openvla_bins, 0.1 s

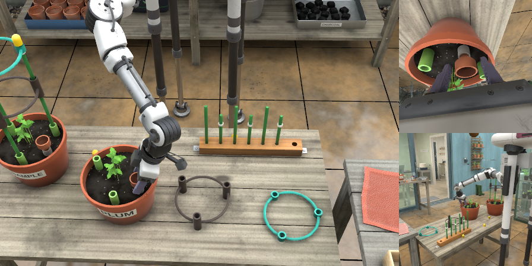R -176 134 1261, -40 61 68, 6 76 -65, 60. Base. Camera 1218, -3 -65 -76

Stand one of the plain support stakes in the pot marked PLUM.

136 117 124 128 128 123 75 128 128 128
